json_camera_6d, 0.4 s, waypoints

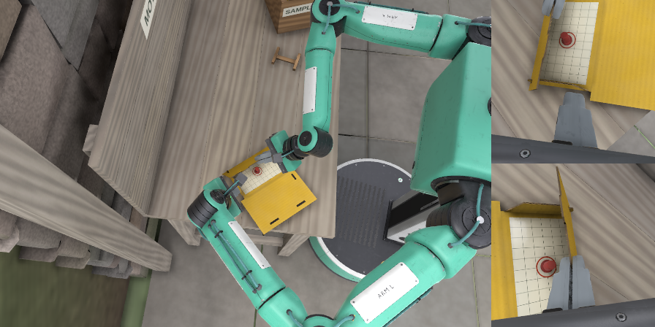R 44 -14 1142, -67 20 72, -48 -86 -20, 1. L -30 82 1086, 29 -12 95, 54 84 -6, 0. Base. Camera 1154, 2 -35 -94
{"right": {"position": [0.044, -0.014, 1.142], "rotation": [-0.572, 0.477, -0.668, -0.477, -0.855, -0.202], "gripper": 0.001}, "left": {"position": [-0.030, 0.082, 1.086], "rotation": [0.788, -0.529, -0.313, 0.541, 0.839, -0.057], "gripper": 0.000}, "base": [0.000, 0.000, 0.000]}

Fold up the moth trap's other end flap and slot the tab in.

{"right": {"position": [0.042, -0.017, 1.143], "rotation": [-0.587, 0.460, -0.666, -0.494, -0.856, -0.156], "gripper": 0.000}, "left": {"position": [0.039, 0.119, 1.052], "rotation": [0.845, -0.471, -0.253, 0.511, 0.851, 0.122], "gripper": 0.030}, "base": [0.000, 0.000, 0.000]}
